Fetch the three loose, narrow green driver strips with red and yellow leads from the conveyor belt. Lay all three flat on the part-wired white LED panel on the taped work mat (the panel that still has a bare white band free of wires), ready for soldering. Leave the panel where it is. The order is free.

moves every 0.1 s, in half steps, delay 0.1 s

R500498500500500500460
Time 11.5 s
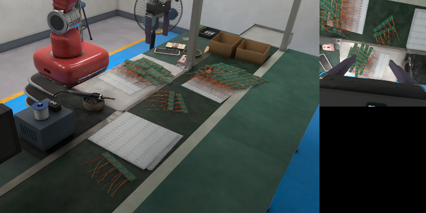C532 R505628602500600500443500418128

R496502482500500500460
R489512456498502498460
R483520430
R480524410498504496500
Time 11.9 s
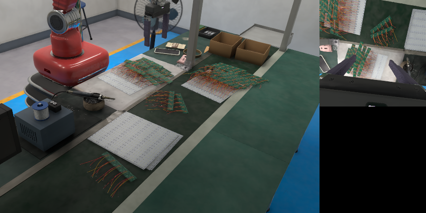C532 R503630595501600499442500419128

R478526400496504496460
R476528399494504498460
R478530400496504498460
R478528398496504496460
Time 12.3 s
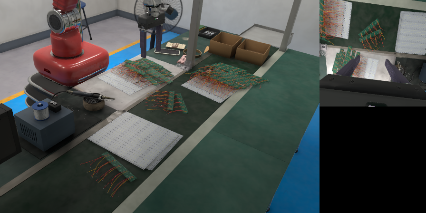C532 R498637574503600498440500420092

R476528397496504496460
R476526397494504496460
R478528398494504496464
R478528400496504498500
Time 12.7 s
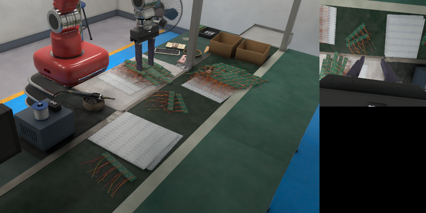C532 R493643551506600495437500422058

R478528400496506498500
R478528398494506496500
R476526397494504496500
R476526397496504496500
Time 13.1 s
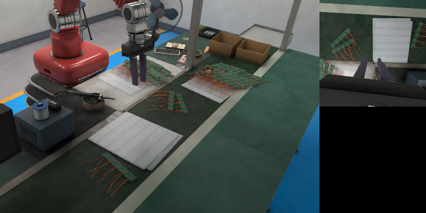C532 R488650529508599493435500424036

R478528400496504496500
R478528400494504496500
R478528398494504498500
R478528398496504498500
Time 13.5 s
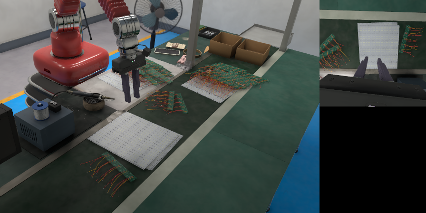C532 R483657507511599490432500426036

R478530400496504496500
R478532400494504496500
R478536402494504496500
R478538404496504496500
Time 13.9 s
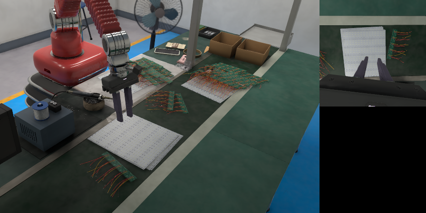C532 R478663487512599488431500428036

R478542404496504496500
R480546406496504496500
R482544418496504496500
R485538432496504498500
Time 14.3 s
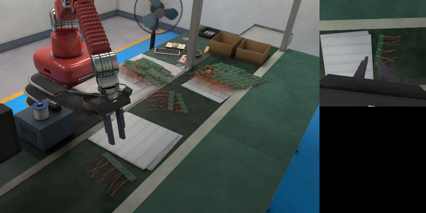C532 R472674464515598486428501430036

R491524454496502498500
hold
R500498498
hold
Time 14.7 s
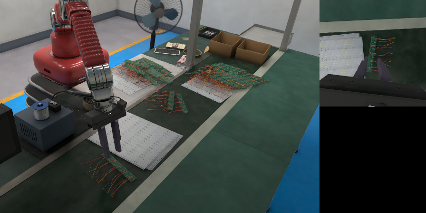C532 R471679456516598484427501431036

hold
hold
hold
R500494500
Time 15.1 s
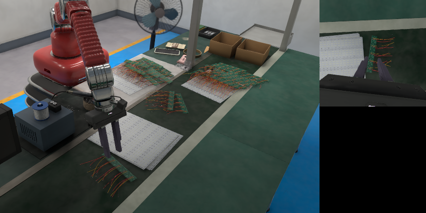C532 R471679456516597484427500431036

hold
hold
R500500502
R506514500
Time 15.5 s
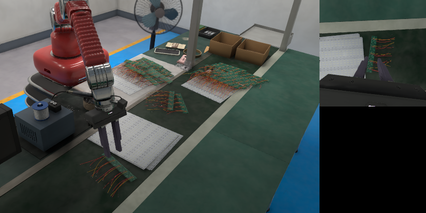C532 R471678456516597484427500431036

R512530496
R514540496
R512542496
R506536498
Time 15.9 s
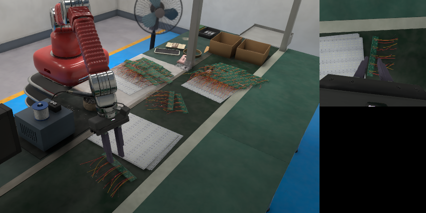C532 R473686455516597484427500431036

R500526500
R500512500
hold
hold
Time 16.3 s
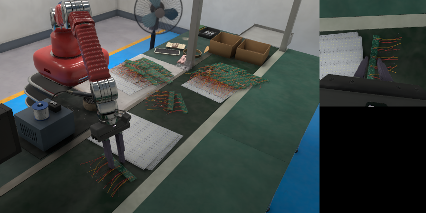C532 R474691455516597484427500431036

hold
R500498502500500500496
hold
hold
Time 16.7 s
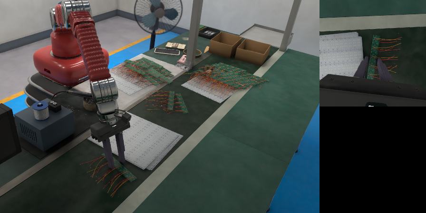C532 R474691455515597484427500431036

R498498500
R498498500500500500496
hold
R500498500500500500496
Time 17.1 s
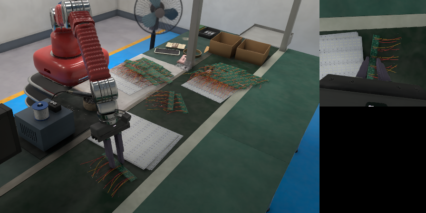C532 R474691455515597484427500431028

hold
R500498500500500500496
hold
R500496500500500500496
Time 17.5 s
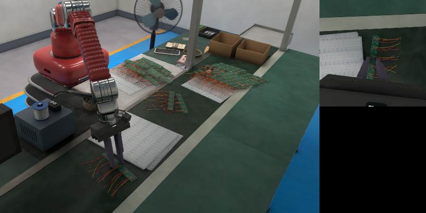C532 R474691455515597484427500431025

R500484500500500500505
R500470502
R500456504
R498448508
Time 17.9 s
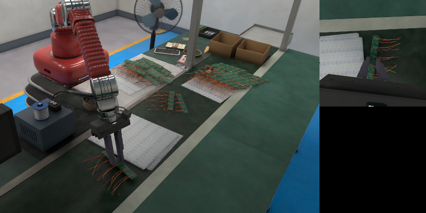C532 R474687455515597484427500431025

R496444520
R495448528
R498466518
R500488506
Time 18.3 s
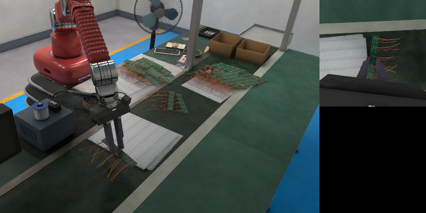C532 R473677459516597483427500431025

hold
hold
R495484530
R493468560
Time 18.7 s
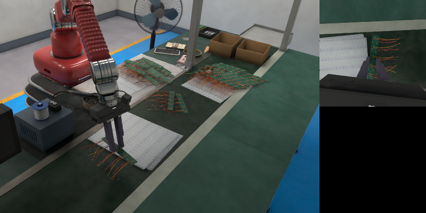C532 R473676460515598484427500431025

R492456580502500502500
R490456590504498504500
R488454596
R488456600504498502500
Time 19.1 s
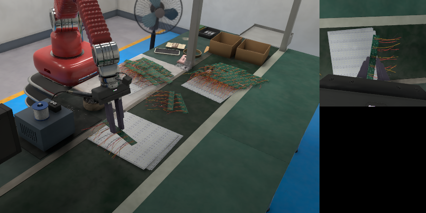C532 R472667478514598484428499431025

R488464604
R486470606504498504500
R488478608504498504500
R488486610506498504500
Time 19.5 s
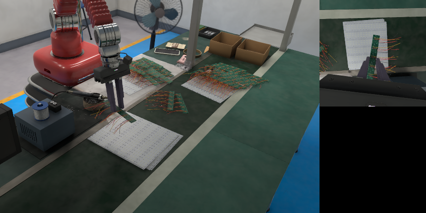C532 R470660501513598486429499430025

R488492610
R488496610504498502500
R488498610504498502500
R488500610504498502500
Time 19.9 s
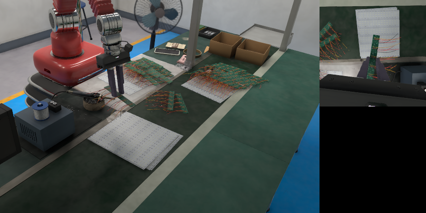C532 R467659525512599488430500429025

R488500608504498502500
R488500610504498504500
R488498610504498504500
R488498610504498502500
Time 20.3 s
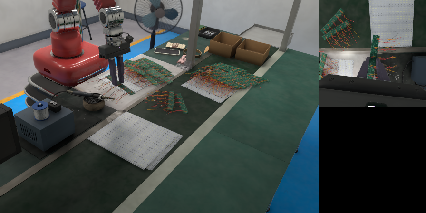C532 R465660549510599490430499428025

R488498610504498502500
R488500610504498502500
R490500608504498502500
R490502608504498502500
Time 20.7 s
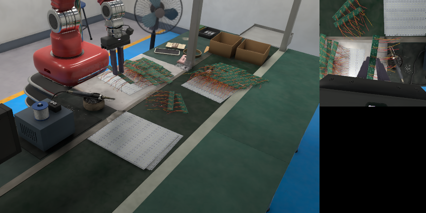C532 R463660573508599491431499427025

R490512606504498502500
R490526600506498502500
R490552582506498502500
R495572560504498502500
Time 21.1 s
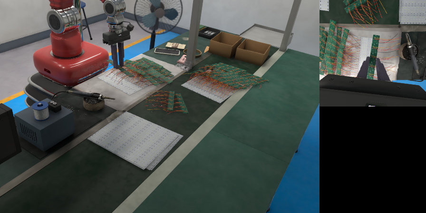C532 R461665595507600493432499426025

R497580534
R498576514502498500500
R500566504
R502552500
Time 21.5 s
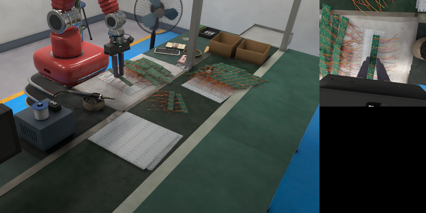C532 R460682602505600495433500425025

R500538500500500500500
R498526500
R500514500
hold
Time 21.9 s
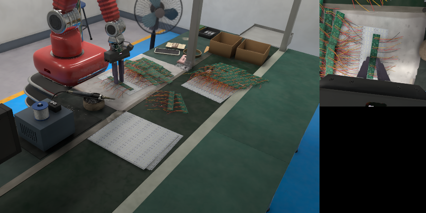C532 R460690602506600495433500425025

hold
R500502500502500500510
R500502500502500500507
hold
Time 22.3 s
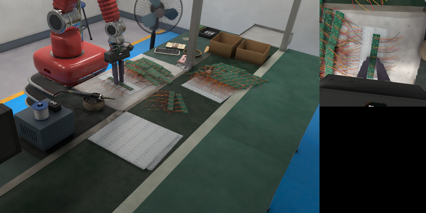C532 R460690602506600495433500425025

hold
hold
hold
R498490502
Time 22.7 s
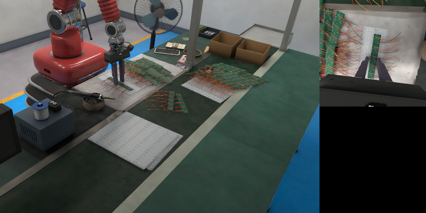C532 R460690601506600495433500425032

R498468502
R504442498500508500500
R512420492498520500500
R532420481496528500500
